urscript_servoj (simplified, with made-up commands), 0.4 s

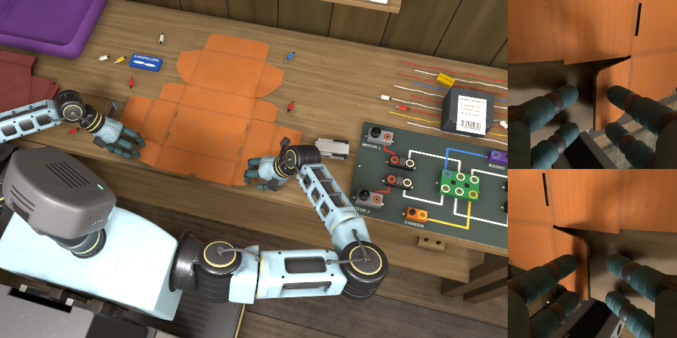R joints 62 78 -80 117 -74 58 -62, 393 -213 27, 0 54 -84, 0 -84 -54, 23, tips 19 -20 131, 19 19 131, -19 20 131, -19 -20 131. L joints 57 70 -74 120 -83 59 -48, 391 152 28, 0 -54 -84, 1 -84 54, 23, tips 19 20 131, 19 -20 131, -19 -20 131, -19 20 131. Torso joints 614. Base. Camera -65 -378 1181, 38 14 -91, 26 -96 -4
right: servoj([1.0884, 1.3657, -1.3996, 2.0400, -1.2882, 1.0198, -1.0762])
right: rq_move(202)
right: set_thumb([0.019, -0.020, 0.131])
right: set_index([0.019, 0.019, 0.131])
right: set_middle([-0.019, 0.020, 0.131])
right: set_ring([-0.019, -0.020, 0.131])
left: servoj([0.9898, 1.2138, -1.2857, 2.0961, -1.4572, 1.0305, -0.8354])
left: rq_move(202)
left: set_thumb([0.019, 0.020, 0.131])
left: set_index([0.019, -0.020, 0.131])
left: set_middle([-0.019, -0.020, 0.131])
left: set_ring([-0.019, 0.020, 0.131])
set_torso([0.614])
set_base([0.000, 0.000, 0.0000])

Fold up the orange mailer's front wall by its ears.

right: servoj([1.0619, 1.3371, -1.3952, 2.0464, -1.2474, 0.9589, -1.0861])
right: set_index([0.019, 0.020, 0.131])
right: set_middle([-0.019, 0.019, 0.131])
left: servoj([0.9570, 1.1821, -1.2781, 2.0888, -1.4244, 0.9607, -0.8554])
left: rq_move(201)
left: set_index([0.019, -0.019, 0.131])
left: set_middle([-0.019, -0.020, 0.130])
